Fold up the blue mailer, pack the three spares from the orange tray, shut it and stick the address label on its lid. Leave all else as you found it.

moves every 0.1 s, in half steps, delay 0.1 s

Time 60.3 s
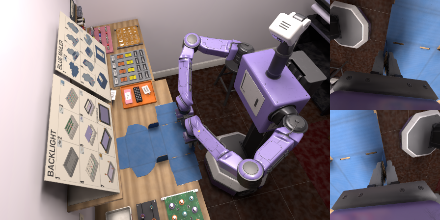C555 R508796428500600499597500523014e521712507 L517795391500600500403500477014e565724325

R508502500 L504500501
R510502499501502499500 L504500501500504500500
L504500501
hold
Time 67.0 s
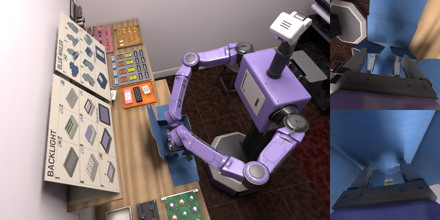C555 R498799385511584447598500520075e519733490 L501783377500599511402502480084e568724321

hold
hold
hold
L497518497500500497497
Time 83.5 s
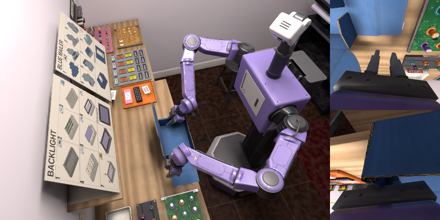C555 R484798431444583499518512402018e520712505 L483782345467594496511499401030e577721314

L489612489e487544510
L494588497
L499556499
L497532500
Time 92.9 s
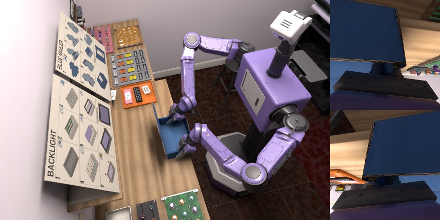C555 R483798433444583497523512403017e521712508 L496797377445581479521489403017e568726321

L500536494
L497528494494498500500
hold
L496526496497498503492
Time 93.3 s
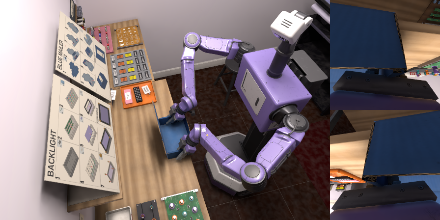C555 R483798433443582497522512403017e521712508 L496798377448582477521487403023e568726322

hold
hold
L494526494
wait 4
R496506501 L493512496494498506494
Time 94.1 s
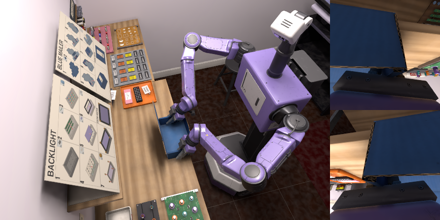C555 R483798433443582497522512403017e521712508 L496798377448583478521488403019e568726322

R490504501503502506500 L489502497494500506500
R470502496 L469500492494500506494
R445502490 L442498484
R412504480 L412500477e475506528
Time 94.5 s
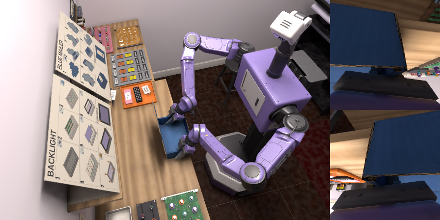C555 R480797433442582497522511403017e521712507 L493798376447582479521488403018e567726323

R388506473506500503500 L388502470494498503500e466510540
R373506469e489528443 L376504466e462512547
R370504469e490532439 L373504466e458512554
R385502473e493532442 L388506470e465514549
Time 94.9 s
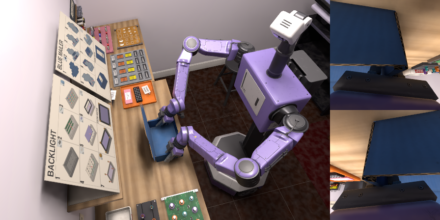C555 R460798428444583497522511403017e519715500 L473797371447582477521486403019e562727329

R407502480 L408504476e469514545
R441502489 L442504484
R465502496 L469504492
hold
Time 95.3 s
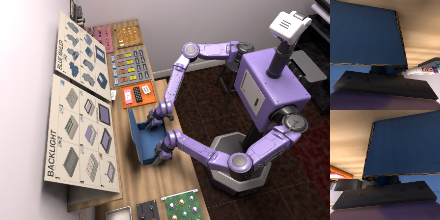C555 R451798425444582497522511403017e519719495 L464797369447582478522488403018e558729334

L494506497
hold
hold
R499498501504500504519 L500502500496500499518
R508486503503500503500 L507490501497500500500
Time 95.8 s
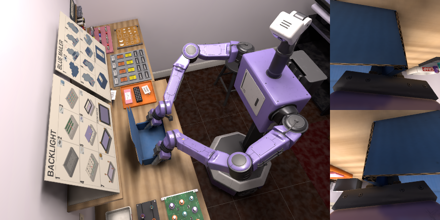C555 R451798425443582497522511403017e519719495 L463797369447582478522488403018e558729334

R535448504493502496500 L528460511506500497500
R565408508482502487500 L549426518518500496500
R578382538477502483500e524434612 L562402517525508494500e547458436
R575386575479498484500 L562400506527518493500e559466426
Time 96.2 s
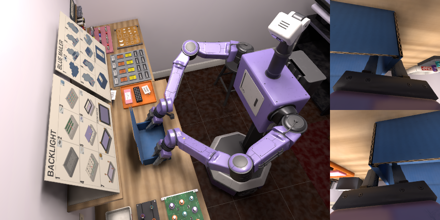C555 R456789426446584493522506403036e520711504 L468791370448583482521492403036e562724329

R554418610489490486500 L554410489524532493500e566476425
R534452630500478489503e537482599 L544422473520544492500e571484432
R521482629511456489500e558508623 L535432459516556493500e569492436
R517498622520436489500e558524609 L528440449514564494500e566500448
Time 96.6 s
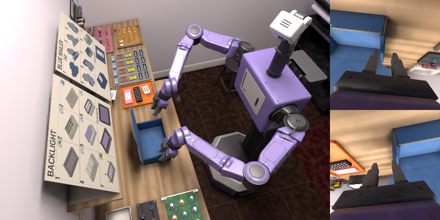C555 R465776443453587486529499404039e528707526 L476776369450587502504504400036e573721317

R516508615523422489500 L525444441513570496500e559506455
R514512610527414487504 L521444439511572497500
R513516609527412487500 L520446441511572497500
R513516606527412487500 L517446446511572500503
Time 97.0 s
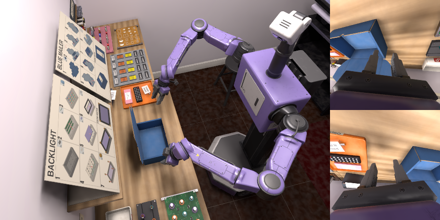C555 R467777462467592480566508425043e536711539 L480767359458587525467511406036e581721311

R513518606527414487500e531520537 L511444458513570507500
R514516607528414489504e527518530 L507442467516568513503
R514516607528412489500e520518523 L500440480517566520500
R513516606530412487500e516510516 L496440490518564524504
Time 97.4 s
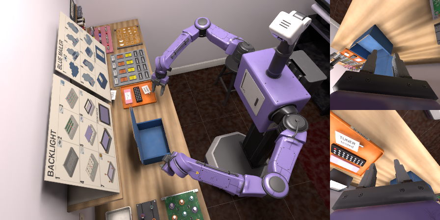C555 R469780479482597482593511466047e541714545 L482758352469583546433515427042e581722311

R513516606528412486500e511508511 L492438500520562528500
R511520602528414486504e508510508 L489438506521560533504
R511528593525422489500 L484434510523560534500
R511538582521434490500 L486438511521556533500
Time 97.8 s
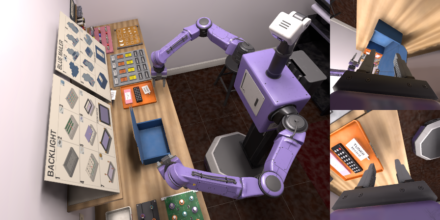C555 R471783498497600494598504521051e543716547 L481747352477571566409507460050e576723315

R507534555514458494500 L490456510516542524500
R504520530508478497500
hold
L500498500
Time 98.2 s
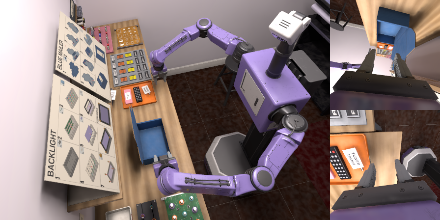C555 R472787505500600499592500538051e543717547 L479741353483565574403500478050e571722319

hold
R500500500500500500500
hold
hold
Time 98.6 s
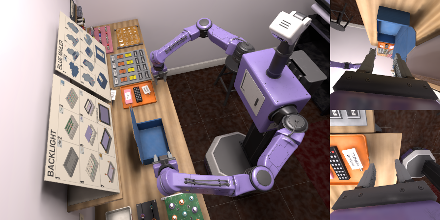C555 R472787505500600500592500539051e543717547 L479741353483564575402500478050e571722319

hold
R503498500 L503498500
hold
hold
hold
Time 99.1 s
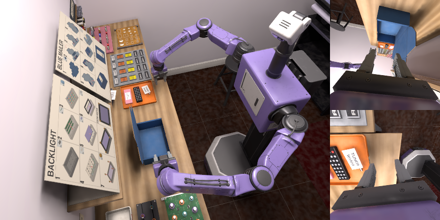C555 R473787505500600500592500539051e543717547 L480741353483564575402500478050e571722319

hold
R500500497 L501500499 B504500499
B516500499
B532500499
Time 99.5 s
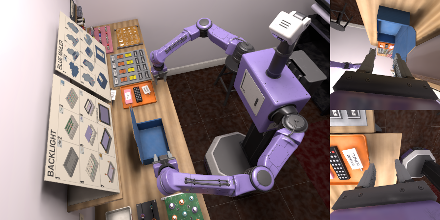C555 R471787505500600500592500539051e541717547 L478740353482564575402499478050e569722318

B545500499
B550500499
B546500499
B533500499
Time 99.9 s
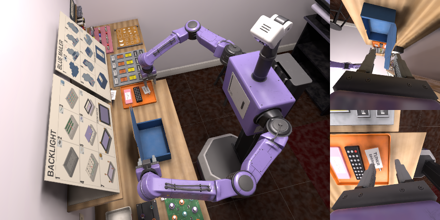C555 R450788500501600500592499539051e522717542 L457742348483564575402500478050e550722314

R508494503 B516500500
hold
hold
hold
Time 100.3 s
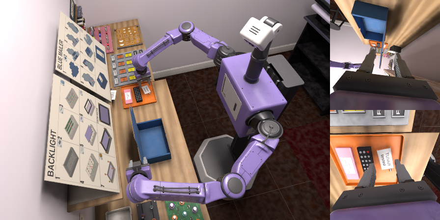C555 R448787499500600500592500539051e518717542 L455741348483564575402499478050e545722313

hold
hold
hold
hold
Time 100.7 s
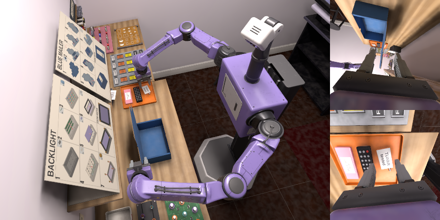C555 R447788499500600500592500539051e518717542 L454741347483564575402500478050e546722313

R506522500500498500500
R504548499
R503564497500498500500
R501560499
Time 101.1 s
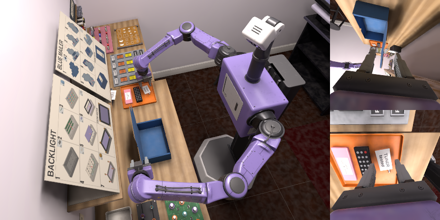C555 R448793499500600500592500540051e517718541 L454741348483564575402500478050e546722313

R501544499
R503528500
R501516501
R500508500500500500483
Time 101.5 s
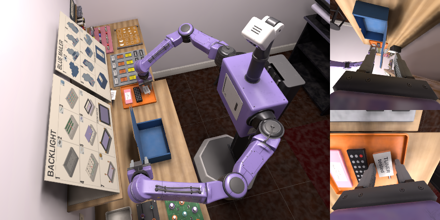C555 R448799499500600500592500540051e517720540 L454741348483564575402500478050e546722313

R500506500
hold
hold
R500498500
R500470500500500500493
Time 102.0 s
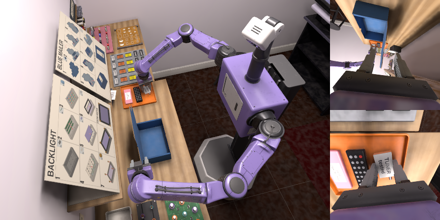C555 R448799499500600500592500540041e517720540 L454741348483564575402500478050e546722313

R500440500
R500438500
hold
hold
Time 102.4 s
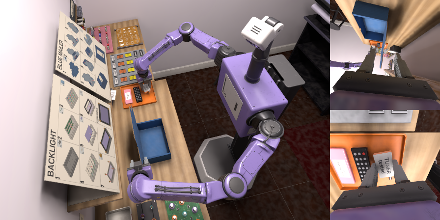C555 R448792499500600500592500540041e518717541 L454741348483564575402500478050e546722313

hold
hold
hold
R511462475500526500500
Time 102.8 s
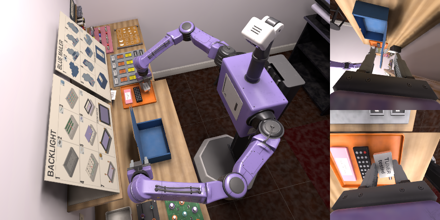C555 R448791499500600500592500540041e518717541 L454741348483564575402500478050e546722313

R520430449500552500500e503480500
R524424422500574500500
R520442407500582500500
R516464391500584500500
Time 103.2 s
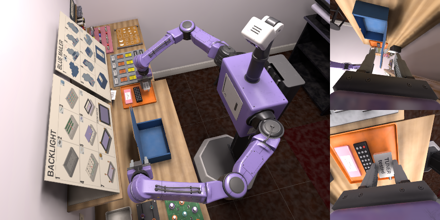C555 R451782491500600500599500513041e517713540 L454741348483564575402500478050e546722313

R510476383500586500500
R511480376500588500500e451464434
R511480373500588500500e452468429
R513482371499588499500
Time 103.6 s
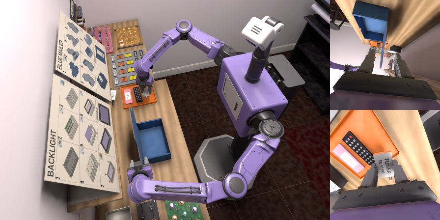C555 R453777469500600501592501460041e509708530 L454741348483564575402500478050e546722313

R513484371497584500500
R514488364499572501500
R520492356500558500500e462470397
R523494350500546500500e465476385
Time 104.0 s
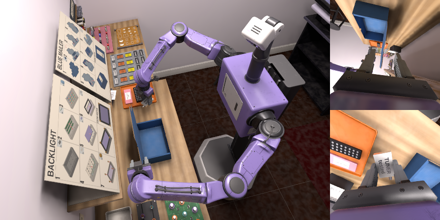C555 R454775451500600501570500428041e502701514 L454741348483564575402500478050e546722313

R527496346500538500500e470484380
R527498346499536501500e477486376
R528498344499534501500e484492371
R528498344497534500500e493496366
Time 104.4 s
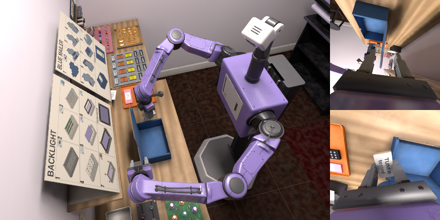C555 R458775426500600501552501414041e497699494 L454741348483564575402500478050e546722313

R528500344497534500500e501504363
R528500344499534501500e511512359
R525508347499534501500e520526359
R523536367499530501500
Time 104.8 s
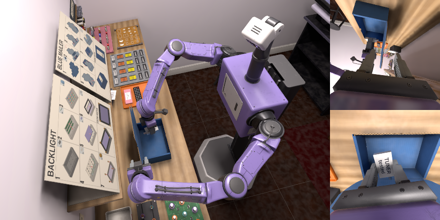C555 R463775398500600501532501405041e498700471 L454741348483564575402500478050e546722313

R517572393499522501500
R507604434499514501500
R497618466
R493606490
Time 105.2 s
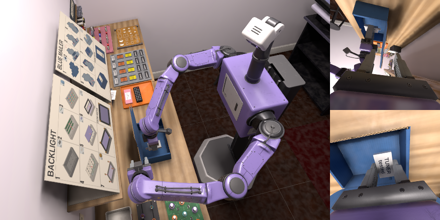C555 R466786384500600501522501402041e502711455 L454741347483564575402500478050e546722313

R493582499e501552490
R494550500
R496526501499500501510
R499510501500500500509
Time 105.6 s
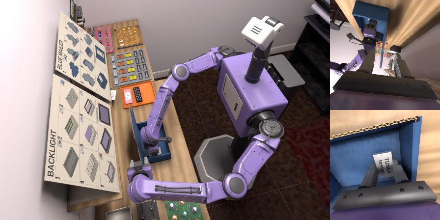C555 R465799383500600500522500402045e502718453 L454741348483564575402500478050e546722313

hold
hold
hold
hold
R504446501
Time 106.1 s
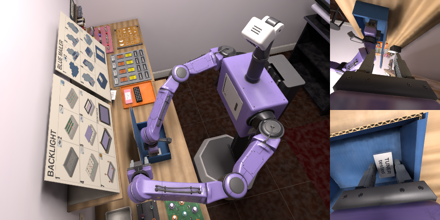C555 R465800383500600501522501402050e502718453 L454741348483564575402500478050e546722313

R506394508500498500500
R503362537499494501500e486408562
R500372571500486500500
R489410613500478500500
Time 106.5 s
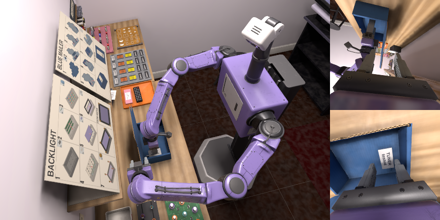C555 R465782388499600500524500403050e500706461 L454741347483564575402500478050e546722313

R480450644501472499500e479450640
R473482663500468497500e483472653
R470494671501468499500e491488656
R470500674501466499500e501500654
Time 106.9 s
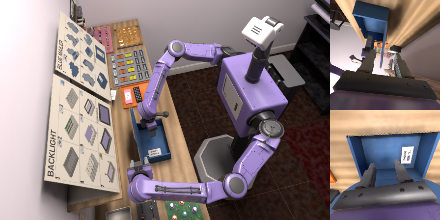C555 R461776411500600500540500408050e497699484 L454741348483564575402500478050e546722313

R470500674501466499503e513506648
R470502674501466499500e521512640
R466504670501464499500e530518632
R453508660501454499500e528528610
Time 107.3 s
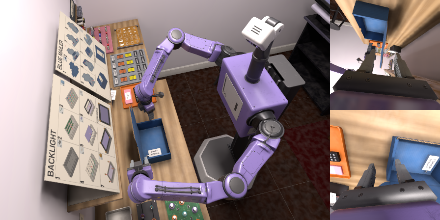C555 R456776439500600500556500417053e500700508 L454741348483564575402500478050e546722313

R441512644501442499500e524538586
R424518627503428500500e514544557
R412522616501420501500e503546531
R404524607501414501500e497546514
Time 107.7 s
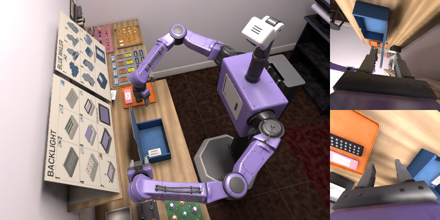C555 R445778460500600500582500443053e503707519 L454741348483564575402500478050e546722313

R400524603501412501500e492546500
R400524600501410501500e486546486
R402526598501412501500e483544475
R411534589501420501500e477548463
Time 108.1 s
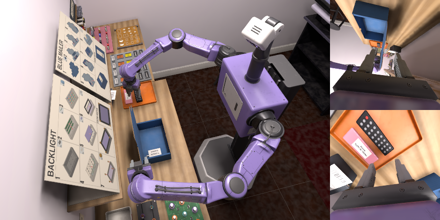C555 R429782477500600500599500489053e501714518 L454741348483564575402500478050e546722313

R425540575501432501500
R450534549501454501500
R473520527
hold
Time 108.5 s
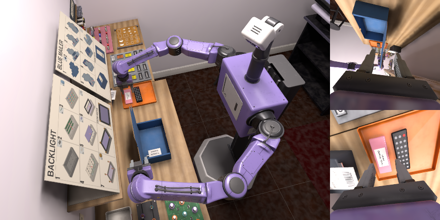C555 R419788487500600500598500520053e498720512 L454741348483564575402500478050e546722313

hold
hold
hold
R499524499
R496548499
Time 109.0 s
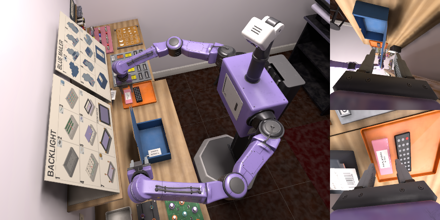C555 R418788487500600500598500521053e498721512 L454741348483564575402500478050e546722313

R497562497
R497560497
R499544499
R500528500
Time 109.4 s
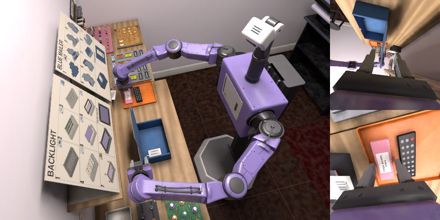C555 R418798487500600500598500520053e497725509 L454741348483564575402500478050e546722313

R500514500
R500508500500500500484
R500506500
hold
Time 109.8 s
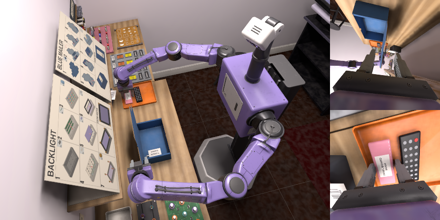C555 R418799487500600500598500520047e497726509 L454741348483564575402500478050e546722313

hold
R500500500
R500470500
R500442500
R500440500
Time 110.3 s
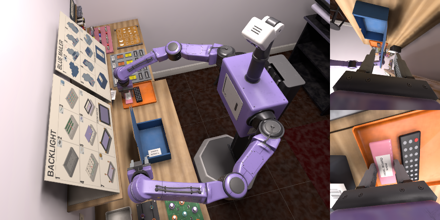C555 R418796487500600500598500520047e497724509 L454741348483564575402500478050e546722313

R503460500
hold
hold
hold
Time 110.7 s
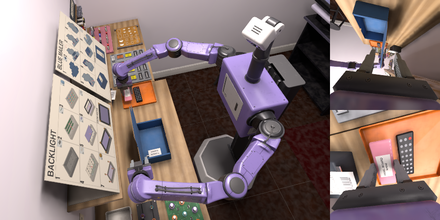C555 R418791487500600500598500520047e497722510 L454741348483564575402500478050e546722313

hold
R520462477499524501500e507484524
R541430456499548501500e517458540
R566420434500570500500e520448545
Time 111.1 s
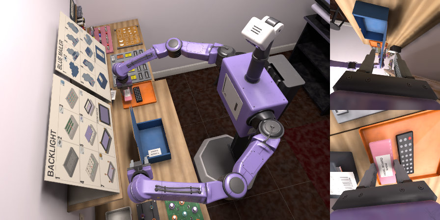C555 R419789485500600500599500514047e498719513 L454741348483564575402500478050e546722313

R586438419499582499500e524444541
R600460405499588499500e520450531
R607472398499590499500e517450520
R612478394500590497500e513452507
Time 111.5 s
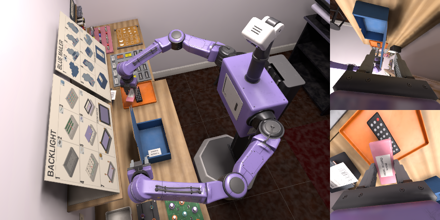C555 R434779470498600500593502464047e502710519 L454741348483564575402500478050e546722313

R612480391500588497500
R602484381499582499500
R586486371499574499500e487456445
R565492359499562499500e479462417
